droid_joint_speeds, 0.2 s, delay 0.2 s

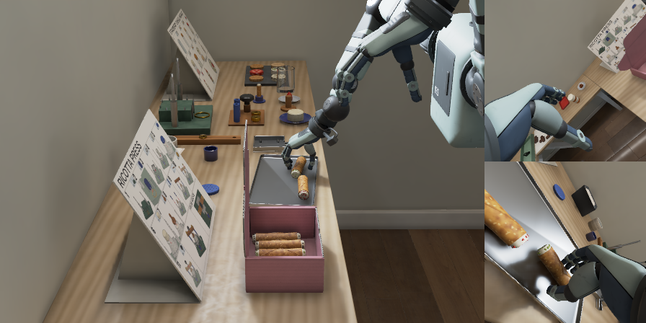R joints 117 71 8 115 5 39 -65, 396 -417 871, -2 -13 -99, 99 -17 0, 44, tips 13 11 104, 17 68 106, 4 68 105, -10 68 102. L joints 165 1 -85 98 -78 -37 -11, 335 465 1349, 0 0 -100, -100 0 0, 81, tips 13 10 103, 18 -89 104, 3 -89 105, -11 -90 102. Torso joints 841. Base. Camera 491 1387 1638, 3 -92 -39, -100 -3 -2

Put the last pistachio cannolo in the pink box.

[-0.01, 0.00, 0.00, 0.00, 0.00, 0.00, 0.00, 0.49, 0.000, 0.010, 0.000, 0.002, -0.010, 0.000, 0.000, -0.011, 0.000, 0.001, -0.008, 0.000, 0.00, 0.00, 0.00, 0.00, 0.00, 0.00, 0.00, 0.00, 0.000, 0.000, 0.000, 0.000, 0.000, 0.000, 0.000, 0.000, 0.000, 0.000, 0.000, 0.000, 0.001, 0.000, 0.000, 0.00]
